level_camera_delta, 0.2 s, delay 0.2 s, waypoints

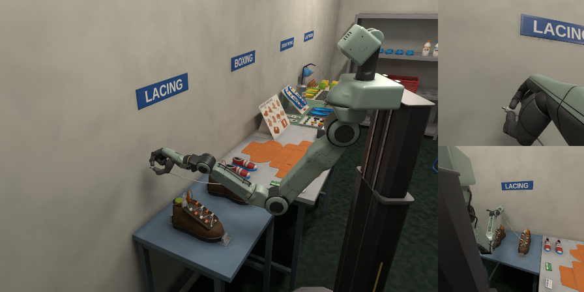R -311 682 1220, -80 60 -1, -45 -59 66, 0, tips 22 43 129, 25 67 131, 8 54 75, -13 52 67. Base. Camera 1002, -1 43 90, 100 1 0

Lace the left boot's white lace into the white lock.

R540420550498504506501t500506497i502491494m500500501r500499501 B501500500
